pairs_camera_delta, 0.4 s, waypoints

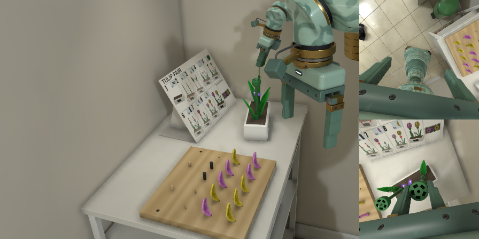R 331 -235 1518, -18 77 62, 55 -45 71, 33. L 230 10 670, 10 88 47, -33 -41 85, 110. Base. Camera 817, -10 -88 -47

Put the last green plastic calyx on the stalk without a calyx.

R: position x=-5 y=-3 z=+7 rotation rx=-0.3 ry=+0.1 rz=+0.0 grip=-4 | L: position x=+0 y=+0 z=+0
